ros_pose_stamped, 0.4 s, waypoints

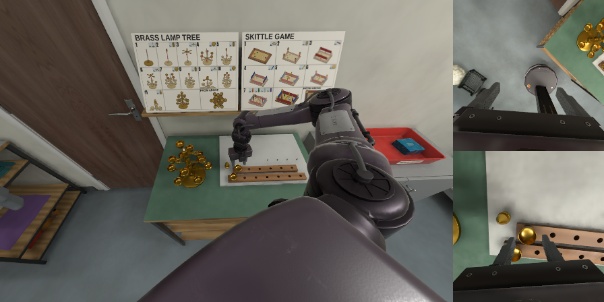R 442 -397 81, 0 0 -100, -42 -91 0, 52. L 416 231 503, 0 0 -100, 0 -100 0, 110. Base. Head -39 50. Camera 116 -49 753, 50 -40 -77, -62 -78 0
right_pose: {position: {x: 0.4416, y: -0.3969, z: 0.0811}, orientation: {x: -0.977, y: 0.213, z: -0.001, w: 0.000}}
right_gripper: {position: 0.0519}
left_pose: {position: {x: 0.4158, y: 0.2312, z: 0.5027}, orientation: {x: -1.000, y: 0.000, z: 0.001, w: 0.001}}
left_gripper: {position: 0.1100}
base: {forward: 0.0000, left: 0.0000, turn_left: 0.000}
head: {pan: -0.674, tilt: 0.872}

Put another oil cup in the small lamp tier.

right_pose: {position: {x: 0.4410, y: -0.3930, z: 0.0466}, orientation: {x: -0.977, y: 0.213, z: -0.001, w: 0.000}}
